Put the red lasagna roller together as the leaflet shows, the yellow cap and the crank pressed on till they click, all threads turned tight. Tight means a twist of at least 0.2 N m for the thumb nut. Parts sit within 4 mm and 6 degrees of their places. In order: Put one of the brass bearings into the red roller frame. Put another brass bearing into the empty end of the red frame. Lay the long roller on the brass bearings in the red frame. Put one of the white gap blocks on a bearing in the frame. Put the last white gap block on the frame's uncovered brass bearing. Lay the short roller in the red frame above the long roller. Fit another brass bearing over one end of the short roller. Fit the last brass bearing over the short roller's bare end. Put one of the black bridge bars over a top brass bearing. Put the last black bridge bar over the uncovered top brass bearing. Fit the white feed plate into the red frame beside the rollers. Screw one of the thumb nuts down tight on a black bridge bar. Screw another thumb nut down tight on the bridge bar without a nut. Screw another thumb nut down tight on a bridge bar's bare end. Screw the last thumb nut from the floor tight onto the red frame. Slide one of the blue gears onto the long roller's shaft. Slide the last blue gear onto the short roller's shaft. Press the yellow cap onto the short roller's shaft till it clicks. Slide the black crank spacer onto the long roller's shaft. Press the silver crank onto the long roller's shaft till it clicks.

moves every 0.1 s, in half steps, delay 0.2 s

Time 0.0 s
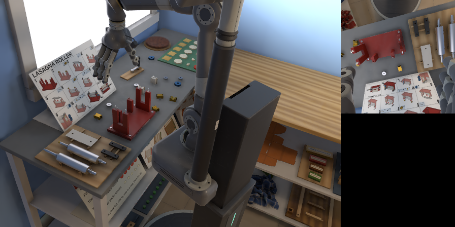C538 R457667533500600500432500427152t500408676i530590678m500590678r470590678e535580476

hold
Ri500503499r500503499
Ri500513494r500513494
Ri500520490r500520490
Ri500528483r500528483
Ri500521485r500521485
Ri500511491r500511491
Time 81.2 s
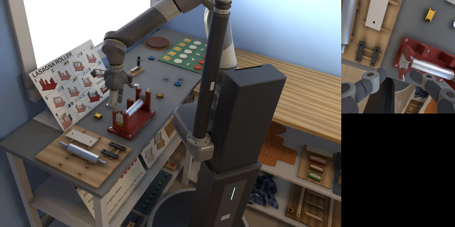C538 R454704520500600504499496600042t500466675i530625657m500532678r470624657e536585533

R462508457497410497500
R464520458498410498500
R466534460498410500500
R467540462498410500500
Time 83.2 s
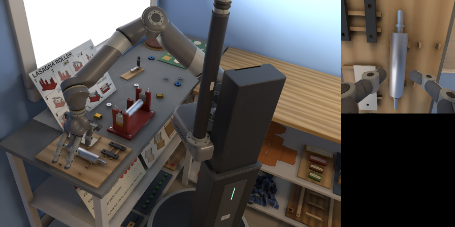C538 R425735486500600500456500410042t500466675i530625657m500532678r470625657e490622546

R504522501
R502530500
R500532500
R500528500
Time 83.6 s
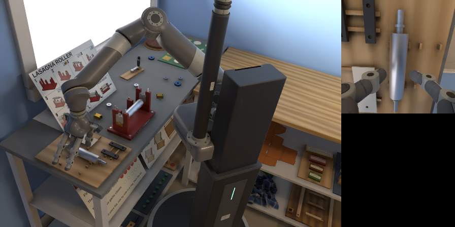C538 R425739486500600500456500410042t500466675i530625657m500532678r470625657e488624546

R500518500
R500508500
hold
R502500500
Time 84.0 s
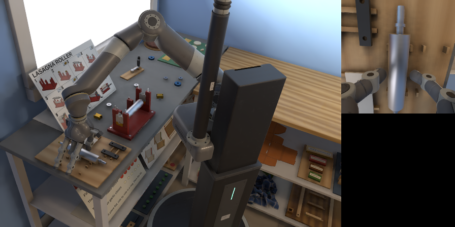C538 R425743486500600500456500410042t500466675i530625657m500532678r470625657e487626546

R502500500
R500500500
hold
Rt500504501m500495500
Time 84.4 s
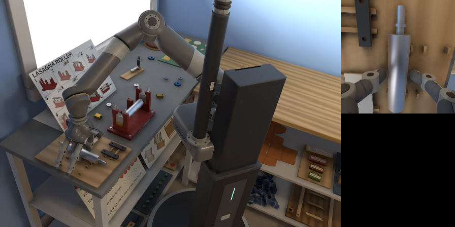C538 R425743486500600500456500410042t500466675i530625657m500532678r470625657e487626546

hold
Rm500494500
Rt500505500m500494500
Rt500501500m500495500
Rt500507498i500499501m500491497r500499501
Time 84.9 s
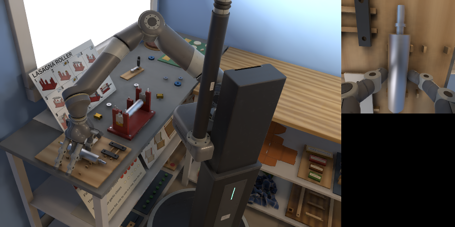C538 R425743486500600500456500410033t500470676i530625657m500526678r470625657e487626546

Rt500520493i500495504m500471488r500494505
Rt500532486i500493506m500455475r500493506
Rt500536483i500493506m500450470r500492506
Ri500492506r500492506
Ri500492506r500492506
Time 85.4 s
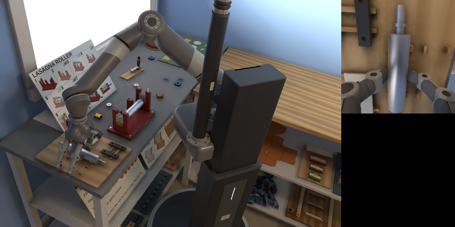C538 R425744486500600500456500410028t500472675i530619662m500524677r470618663e487626546

Ri500492506r500492505
Ri500492505r500492505
Ri500492505r500492505
Rr500492505
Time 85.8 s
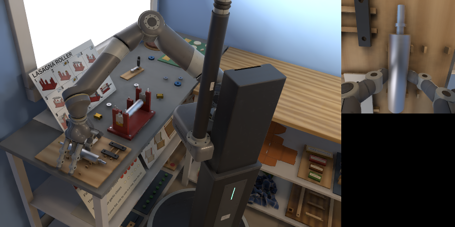C538 R425744486500600500456500410028t500472675i530609669m500524677r470608669e487626546

R500496500i500494503r500492505
hold
Ri500496502
R502496498i500495502r500499500
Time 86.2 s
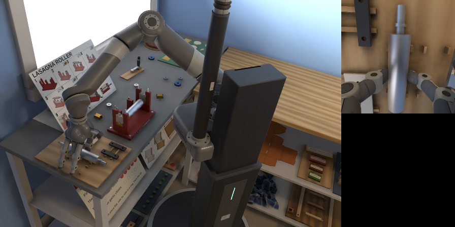C538 R425744486500600500456500410028t500472675i530602673m500524677r470600674e487626546

hold
R502492500
R502478502i500497501r500498501
R505460507500502500500e516482510
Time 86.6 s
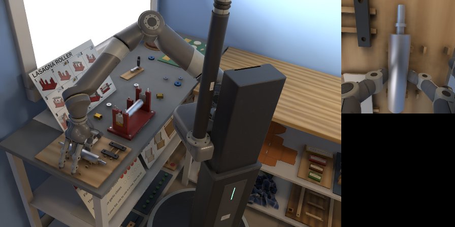C538 R425744486500600500456500410028t500472675i530597675m500524678r470598675e487626546

R517446524500516500500e532466521
R532434544500532500500
R544426563500546500500
R550418572500554500500
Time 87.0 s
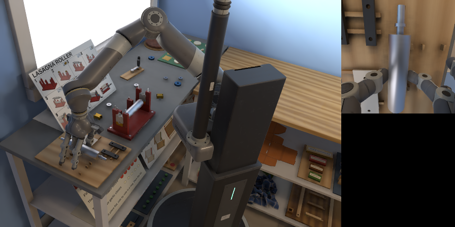C538 R428735490500600500448500415028t500472675i530594676m500524678r470596676e494618550

R553416577500556500500
R555416579500556498500
R557414580500556498500e603438508
R557416578500556498500e605444498
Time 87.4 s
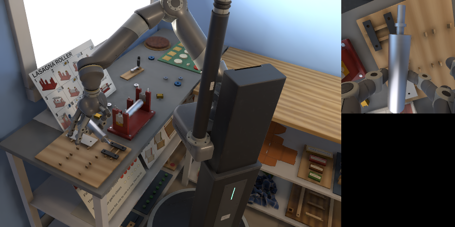C538 R438717506499600500418499442028t500472675i530594676m500524678r470596676e516602555

R555426577498554498500e598448480
R553438575499552496500e591454468
R555458579501552496500e579462464
R558482584500550498500
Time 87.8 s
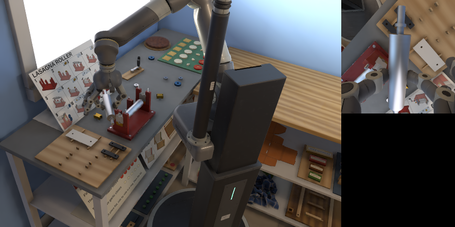C538 R451701523499600500402499481028t500473675i530594676m500524678r470596676e539589552

R558508584500550498500
R556538582500554498500
R548560570500550498500
R535566548500536498500
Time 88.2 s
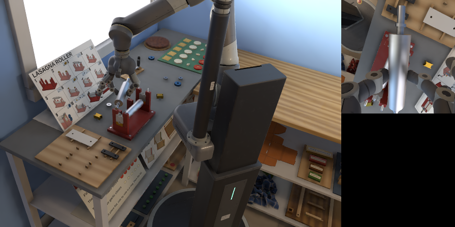C538 R465702543500600500403500526028t500473675i530594676m500524678r470596676e551584545

R521560527500522500500
R508550512502510500500
R503536503
R500516500
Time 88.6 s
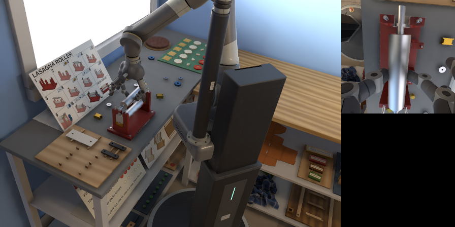C538 R470714551500600499410501544028t500473675i530594676m500524678r470596676e548587551

hold
hold
hold
hold
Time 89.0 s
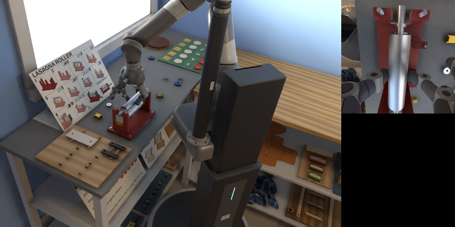C538 R470718551500600500410500544028t500473675i530594676m500524678r470596676e547587552

hold
R502498500
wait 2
R498496500496500501500
R498496500493502503500
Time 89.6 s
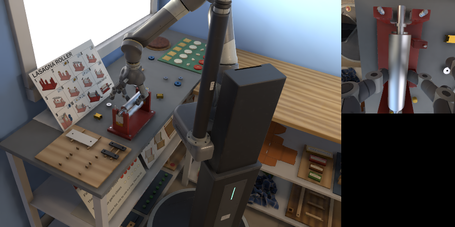C538 R470718551500600500410500544028t500473675i530594676m500524678r470596676e547587552

R500502500
R500506498
R502504502
R503502505
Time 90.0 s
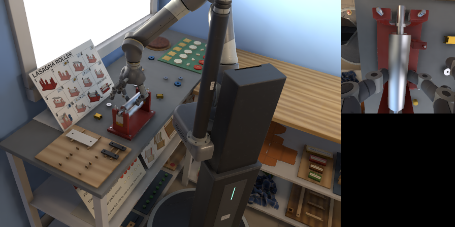C538 R470719551499600497411500545028t500473675i530594676m500524678r470596676e547588554

R503500505
hold
R502500502502500498500
R502502502505500497500
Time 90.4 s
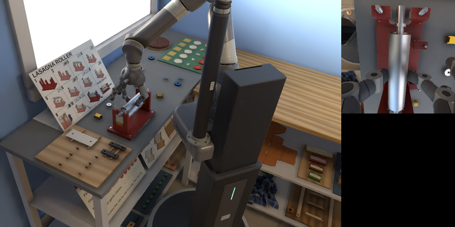C538 R470720551499600497411500545028t500473675i530594676m500524678r470596676e547589555

R500502500504500499500
R500500500504500499500
hold
R500500500
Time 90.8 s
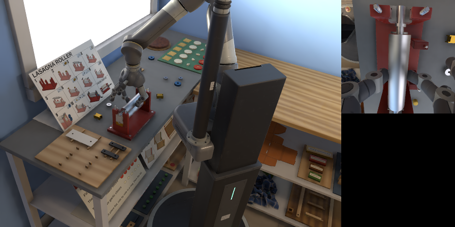C538 R470721551500600500411500545028t500473675i530594676m500524678r470596676e545588554

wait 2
R500494500
R500488500
R500484500
R502482500
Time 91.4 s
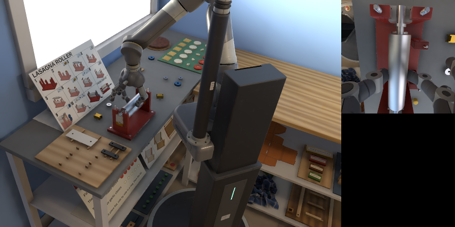C538 R470720551501600501410500545028t500473675i530594676m500524678r470596676e546588553

hold
hold
Rt500534485m500449470r500499500
hold
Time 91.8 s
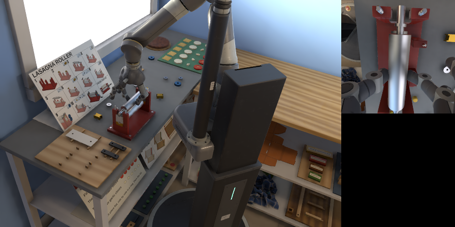C538 R470718551501600501411500545028t500473675i530594676m500524678r470596676e547587552

hold
R498496498495500503500e508504512
R497496495493498505500e511506517
R500500498
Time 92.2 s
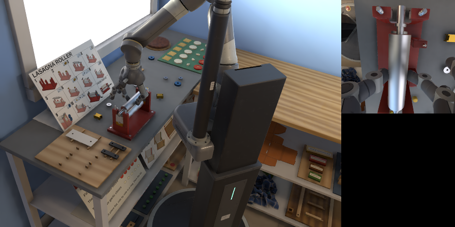C538 R469718551499600499410500545028t500473675i530594676m500524678r470594676e547588553

R500506498498500502500
R502506502
R504502509
R507500508
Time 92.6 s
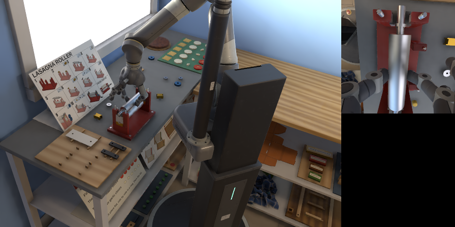C538 R470720551498600497410500544028t500473675i530594676m500524678r470594676e548589555

R503498505500500498500
R503500505503500497500
R502502502505500497500
R502502500504500499500
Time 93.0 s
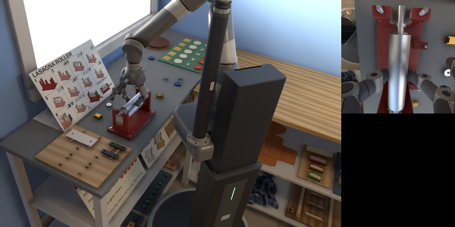C538 R470720551499600497410501544028t500473675i530594676m500524678r470594676e547589555

R500500498504500499500
hold
hold
hold
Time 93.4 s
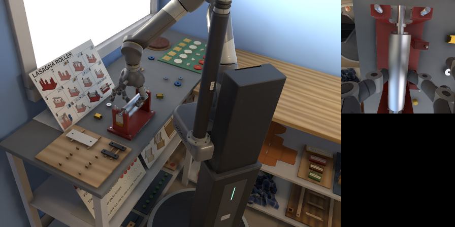C538 R470721551501600500410500544028t500473675i530594676m500524678r470594676e546589554

R500492500
R500486500
R500484500
R500484500
hold
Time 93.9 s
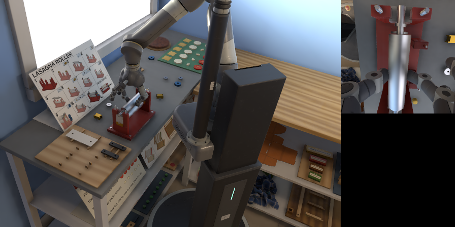C538 R470719551500600500410500544028t500473675i530594676m500524678r470594676e547588553

R500494500
hold
hold
R499496496496502501500
R499498494493502503500
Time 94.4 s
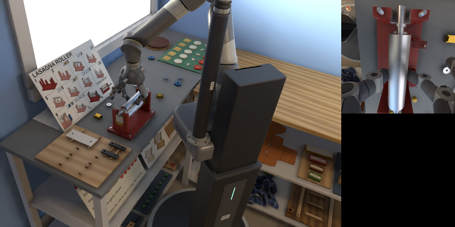C538 R470718551500600500410500544028t500473675i530594676m500524678r470594676e547588552

R498502498495500503500
R500506498
R503506505
R506502510
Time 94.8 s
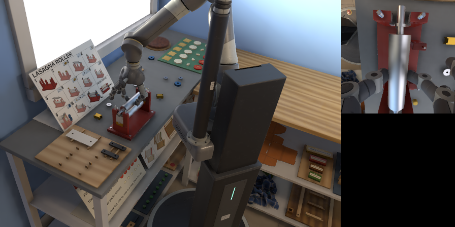C538 R469719550499600497410500545028t500473675i530594676m500524678r470594676e547588554

R508500510
R505498507
R505500507502500498500
R503502505505500497500
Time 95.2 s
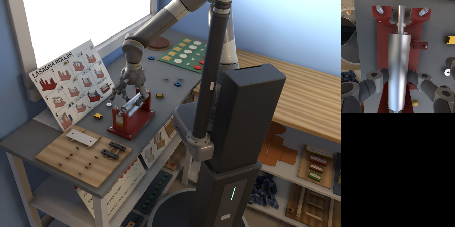C538 R470720551499600497410500544028t500473675i530594676m500524678r470594676e548589555

R502502502507502497500
R500502500
R500500498
hold
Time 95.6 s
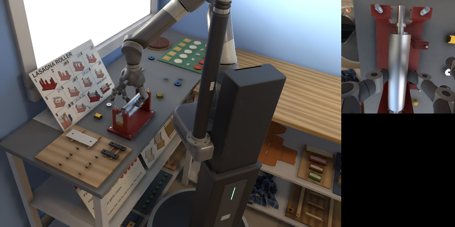C538 R470721551500600500411500545028t500473675i530594676m500524678r470594676e546589554

hold
R502492500
R502486500
R500484500
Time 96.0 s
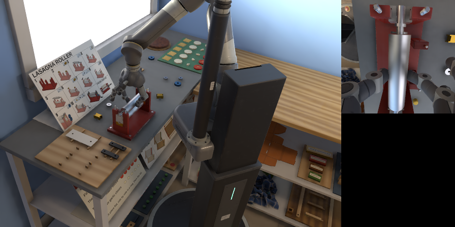C538 R470720551500600500411500545028t500473675i530594676m500524678r470594676e546588553

R500484500
hold
R500494500
hold
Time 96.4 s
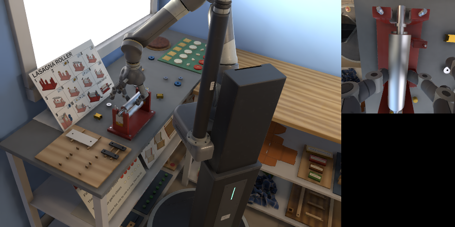C538 R470718551500600500411500545028t500473675i530594676m500524678r470594676e547587552

hold
R500496500496498501500
R498496500493498503500
R500502500
R500506498
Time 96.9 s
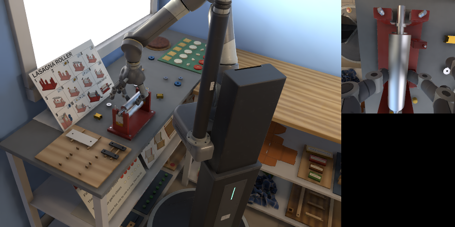C538 R470718551499600498410500544028t500473675i530594676m500524678r470594676e548588553

R502506500
R503502505
R503500505
hold
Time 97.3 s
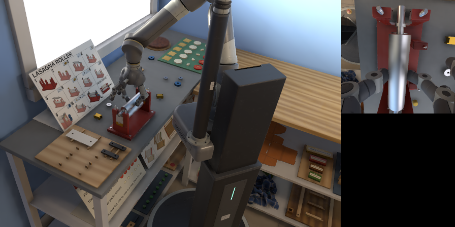C538 R470720551499600497410500544028t500473675i530594676m500524678r470594676e547588554

R501500504502500498500m500449469
R502502502505500497500
R502502500505500497500
R500500500504500499500
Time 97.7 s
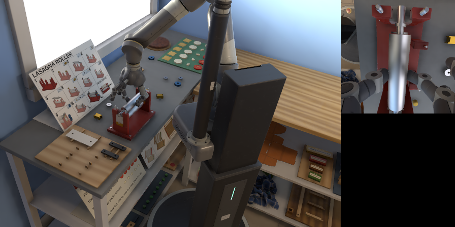C538 R470721551500600499410501544028t500473675i530594676m500524678r470594676e546589554

hold
hold
R500498500
hold
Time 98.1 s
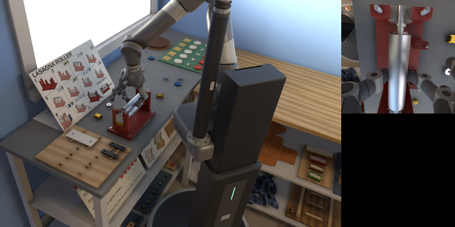C538 R470721551501600501410500544028t500473675i530594676m500524678r470594676e545588554

hold
R500502500t500518494m500471488
Rt500501500m500499500
Rt500498500m500501500
Rt500497500m500502500
Rt500497500m500503500
Rt500496500i500509496m500506500r500509496
Rt500495500i500519490r500519490
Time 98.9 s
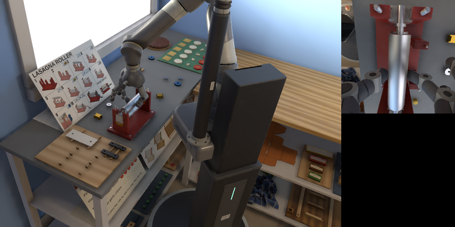C538 R470721551501600501410500544034t500469676i530594676m500527678r470594676e545589554

Rt500497500i500520489r500519489
Rt500499500i500517488r500515490
Ri500512490r500510492
Ri500509493r500509492
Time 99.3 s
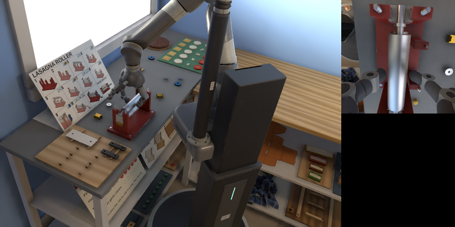C538 R470721551501600501410500544043t500465676i530613666m500532678r470613667e545589554

Ri500506495r500507494
hold
hold
R500488500
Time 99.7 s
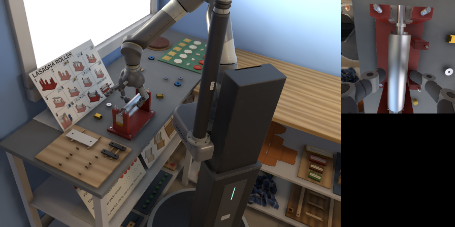C538 R470721551501600501410500544044t500465676i530624657m500532678r470624657e545589554

R500468500
R507452508500504500500
R515440524500510500500
R530442549498520500500
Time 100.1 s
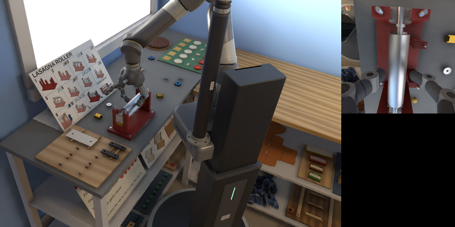C538 R470716551501600501410500544044t500465676i530624657m500532678r470625657e549586549

R547454578498532500500
R557470596500538500500e530490464
R562484601500540498500
R562494601500540498500
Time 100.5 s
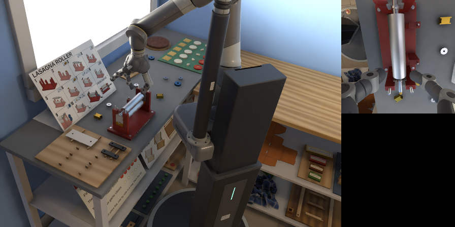C538 R478705565500600501420500560044t500465676i530624657m500532678r470625657e557582537

R562500601500542500500
R558524592500542500500
R549560578500542498500
R539586568502542498500
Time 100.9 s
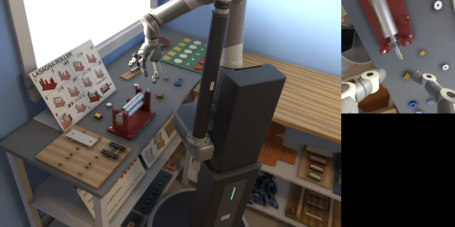C538 R493706589500600500447500585044t500465676i530624657m500532678r470625657e561583542

R533598558502540500500
R530598549502538500500
R529592545502534500500e492538574
R522576533504526501500e492534558
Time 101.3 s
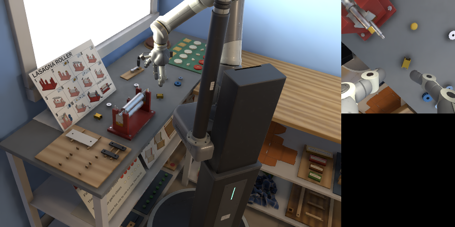C538 R500723601500600499472501596044t500465676i530624657m500532678r470625657e561591562

R511558517504514501500
R501534504
R498514500
hold
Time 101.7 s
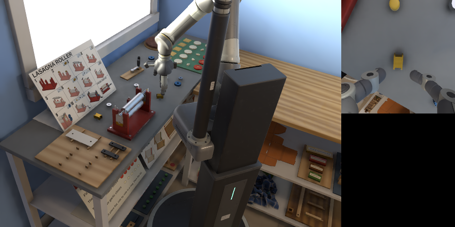C538 R504739608500600499489501599044t500465676i530624657m500532678r470625657e560597572

R500500498500500500500
hold
hold
R500514500t500504500m500495500
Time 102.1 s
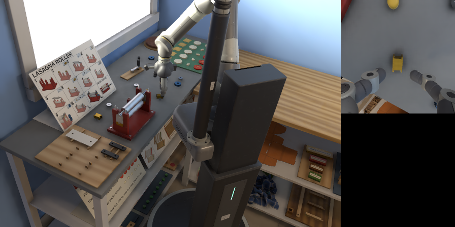C538 R504740608500600500488500599044t500465676i530624657m500532678r470625657e559597572

R500528500
R500532500t500504500
R500524498t500504499m500494498
R500512498t500513497i500495505m500481494r500497503
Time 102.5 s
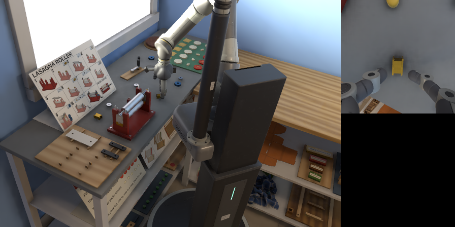C538 R504745608500600500488500599035t500469676i530624657m500528678r470625657e558599575

Rt500503500i500500501m500494499r500499500
Rt500499501i500501499m500506502r500501499
Rt500495502m500511504
Rm500508502r500505496
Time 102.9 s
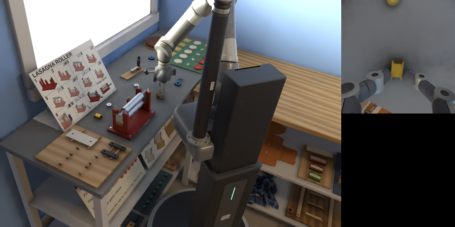C538 R504746608500600500488500599026t500473675i530623658m500523677r470621660e557600576

Rt500503500m500497500r500503497
Rt500505500
Rt500505500m500494500
Rt500505500m500495500
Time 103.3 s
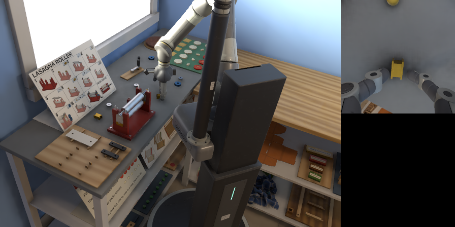C538 R504746608500600500488500599027t500474676i530625657m500524678r470625657e557600576

Rt500505500m500495500
Rt500505500m500495500
Rt500501500m500499500
Rt500508497i500497503m500486495r500496503
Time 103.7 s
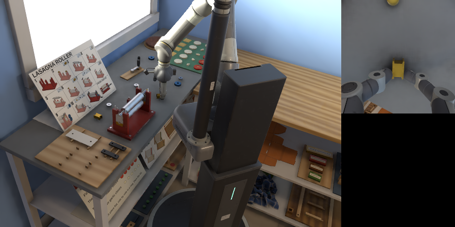C538 R504746608500600500488500599018t500478676i530625657m500519679r470625657e557600576

Rt500517493i500493506m500474488r500493506
Rt500523489i500493506m500465481r500493506
Ri500492506m500467482r500492506
Rt500523490i500492506m500466482r500492506
Ri500492506r500492506
